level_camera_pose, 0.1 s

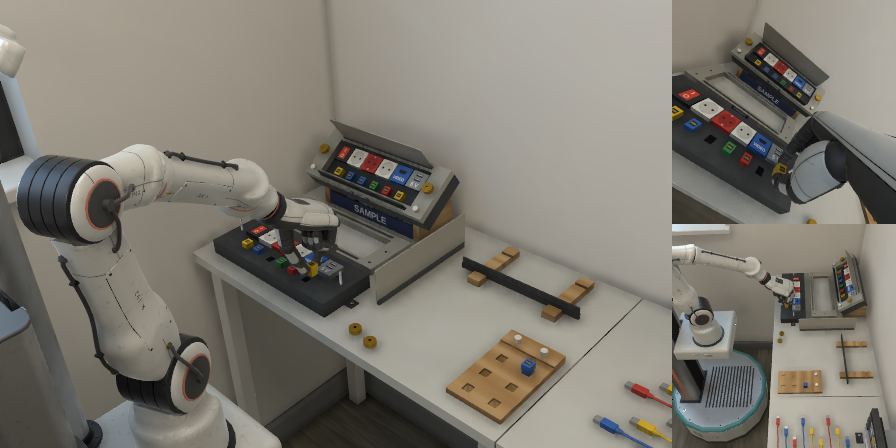R -117 839 1239, 6 100 4, 72 -7 69, 4, tips 21 49 177, 23 85 178, 9 64 89, -14 60 80, -31 60 72. Base. Camera 929, -4 52 85, 100 8 0
R471710560506600504572493569004t500500500i500500500m500500500r500500500l500500500 B500500500

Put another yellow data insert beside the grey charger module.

R468711563505600505572493569000t501517495i502484495l501500500
